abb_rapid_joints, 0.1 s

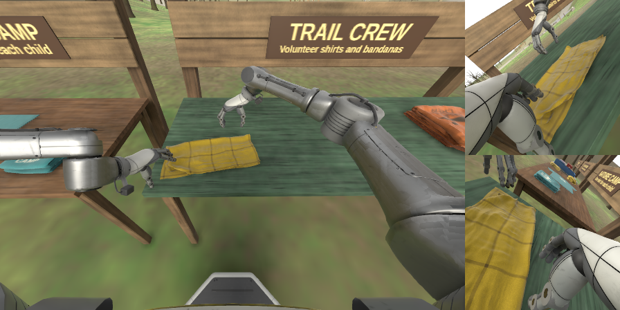R joints 80 29 -63 63 105 -65 -41, 755 1 883, 0 0 -100, 9 100 0, 69, tips 12 8 134, 24 94 135, 7 93 135, -11 94 132. L joints 77 92 -92 136 -149 33 -107, 497 262 853, 23 -11 -97, -88 41 -26, 104, tips 9 10 133, 25 -111 135, 7 -113 136, -11 -113 132. Torso joints 622. Base. Head 0 46. Camera 136 2 1321, 69 0 -72, 0 -100 0
T_ROB_R: MoveAbsJ [80.3,28.8,-63.0,63.1,104.6,-65.4,-40.9], vmax, fine, tool0;
T_ROB_R: g_MoveTo 69.1;
T_ROB_R: Set_thumb [11.7,8.3,133.9];
T_ROB_R: Set_index [24.5,93.9,135.2];
T_ROB_R: Set_middle [6.7,93.3,135.4];
T_ROB_R: Set_ring [-11.3,94.1,131.5];
T_ROB_L: MoveAbsJ [77.2,92.1,-92.4,135.5,-149.1,33.0,-107.2], vmax, fine, tool0;
T_ROB_L: g_MoveTo 103.7;
T_ROB_L: Set_thumb [8.7,10.3,133.0];
T_ROB_L: Set_index [25.0,-111.2,135.3];
T_ROB_L: Set_middle [6.7,-112.7,135.6];
T_ROB_L: Set_ring [-11.4,-113.4,131.5];
Set_torso [621.9];
Set_base [0.0,0.0,0.0];
Set_head [0.0,46.0];

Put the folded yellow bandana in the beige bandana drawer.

T_ROB_R: MoveAbsJ [80.4,28.6,-62.9,63.1,104.5,-65.5,-41.5], vmax, fine, tool0;
T_ROB_R: g_MoveTo 66.0;
T_ROB_R: Set_thumb [11.6,12.5,133.9];
T_ROB_R: Set_index [24.5,90.9,135.2];
T_ROB_R: Set_middle [6.7,92.3,135.4];
T_ROB_R: Set_ring [-11.3,91.1,131.5];
T_ROB_L: MoveAbsJ [79.0,91.6,-92.2,135.7,-145.9,35.5,-107.5], vmax, fine, tool0;
T_ROB_L: g_MoveTo 96.3;
T_ROB_L: Set_thumb [9.7,2.8,133.9];
T_ROB_L: Set_index [25.0,-107.2,135.3];
T_ROB_L: Set_middle [6.7,-107.2,135.6];
T_ROB_L: Set_ring [-11.4,-107.9,131.5];
